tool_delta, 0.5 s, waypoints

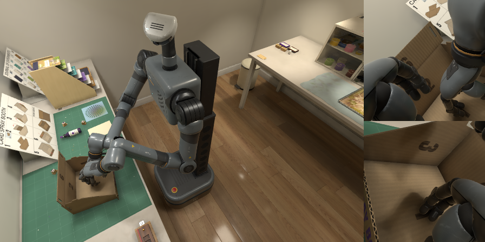R -460 965 459, 2 100 5, -46 5 -89, 51, tips 17 13 123, 27 82 124, 6 80 124, -13 40 66. L -413 830 404, -19 98 1, 98 19 -2, 49, tips 17 -14 124, 27 -80 124, 6 -80 124, -16 -81 121. Base. Camera 1786, -2 75 66, 100 2 0

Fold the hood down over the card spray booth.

R500497508503500500497t500500500i499495500m500501500r500500499 L450414440480497483501t500501500i500500500m500499501r500500500 B500500500
